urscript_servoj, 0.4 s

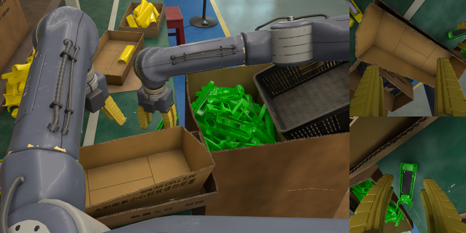R joints 68 -4 -80 41 94 -99 -33, 716 27 812, 2 -5 -100, 95 31 0, 63. L joints 72 37 -66 84 119 -126 91, 668 272 992, 0 0 -100, 6 -100 0, 110. Camera 248 485 1453, 49 -56 -67, -76 -65 0
servoj([1.1889, -0.0653, -1.3911, 0.7163, 1.6478, -1.7214, -0.5728]) # right
rq_move(109) # right
servoj([1.2616, 0.6455, -1.1591, 1.4723, 2.0735, -2.1953, 1.5828]) # left
rq_move(0) # left

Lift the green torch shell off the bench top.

servoj([1.1757, -0.0783, -1.3903, 0.6839, 1.6296, -1.6962, -0.5999]) # right
rq_move(110) # right
